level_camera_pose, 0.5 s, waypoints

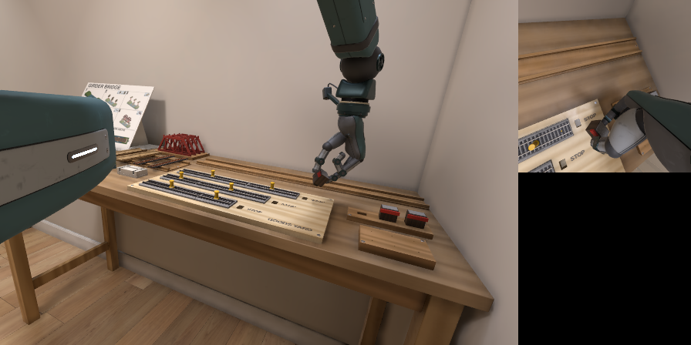R 160 138 519, -60 80 -4, 80 60 5, 12, tips 15 27 124, 15 64 125, 6 44 63. Base. Camera 226, 2 27 96, 100 -8 0
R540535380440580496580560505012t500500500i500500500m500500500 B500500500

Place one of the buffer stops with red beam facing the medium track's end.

R535536381435576505573565478000t500506499i501494498
